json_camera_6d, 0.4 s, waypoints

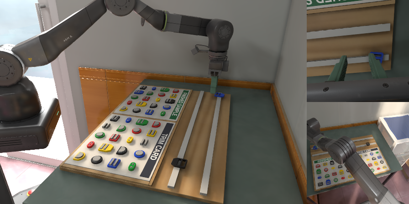R 241 -55 973, 1 90 43, 31 -41 86, 43. Camera 439, -2 -90 -43
{"arm": {"position": [0.241, -0.055, 0.973], "rotation": [-0.950, -0.126, 0.287, 0.313, -0.411, 0.856], "gripper": 0.043}}

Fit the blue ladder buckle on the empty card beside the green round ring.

{"arm": {"position": [0.275, -0.061, 1.009], "rotation": [-0.886, -0.184, 0.426, 0.463, -0.386, 0.798], "gripper": 0.043}}
